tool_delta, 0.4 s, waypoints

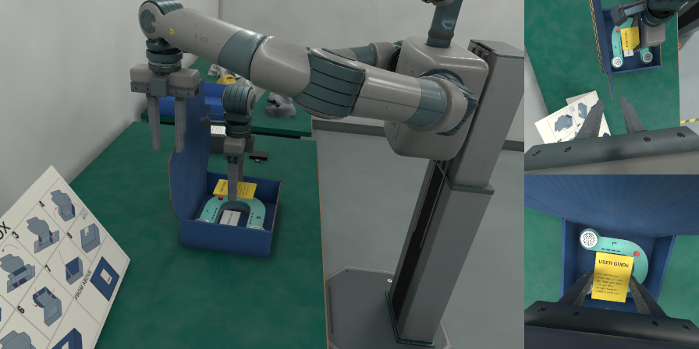R -30 592 978, 1 100 1, 13 -1 99, 79. L -176 389 809, 0 100 0, 99 0 -13, 40. Base. Camera 715, 4 48 87, 100 -8 0

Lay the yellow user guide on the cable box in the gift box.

R503494523500501499497 L501500500500500500500 B500500500
